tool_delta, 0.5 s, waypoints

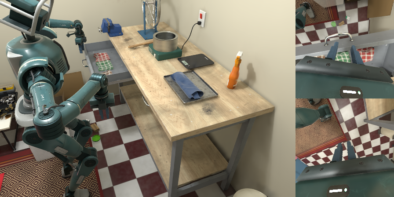R -218 725 805, 0 100 0, 99 0 17, 16. L -539 767 1644, -6 100 4, 4 -4 100, 40. Base. Camera 1647, -1 61 79, 100 1 0

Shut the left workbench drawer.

L542458535506495455500 B500500500
